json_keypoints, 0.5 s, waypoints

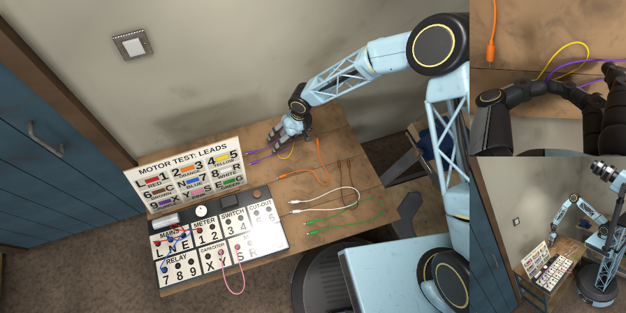R 676 220 57, 0 1 -100, -16 99 1, 0, tips 0 -12 159, 30 95 176, 0 6 162, -30 94 177. Camera 108 483 1172, 42 0 -91, -14 -99 -6
{"arm": {"points": [676.1, 219.3, 176.8, 677.5, 210.6, 56.7, 674.3, 230.3, 56.9], "thumb": [0.0, -12.3, 158.6], "index": [30.3, 94.7, 176.3], "middle": [0.0, 5.8, 162.2], "ring": [-30.3, 94.3, 176.6]}}

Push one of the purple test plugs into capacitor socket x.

{"arm": {"points": [732.7, 221.7, 136.2, 734.5, 211.7, 16.2, 731.5, 231.7, 16.2], "thumb": [0.0, 0.6, 149.6], "index": [30.3, 94.4, 176.5], "middle": [0.0, -17.6, 145.2], "ring": [-30.3, 94.2, 176.7]}}
